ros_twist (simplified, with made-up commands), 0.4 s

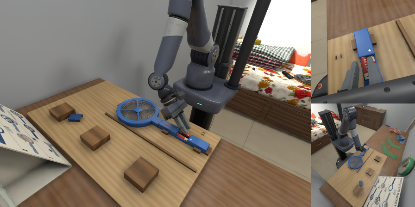R 378 130 67, -4 69 -73, 100 6 0, 19. Camera 854 337 528, -65 -51 -57, -65 76 6

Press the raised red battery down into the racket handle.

twist: {linear: {x: 0.008, y: 0.002, z: 0.008}, angular: {x: -0.89, y: -0.04, z: 0.00}}
gripper: {position: 0.008}
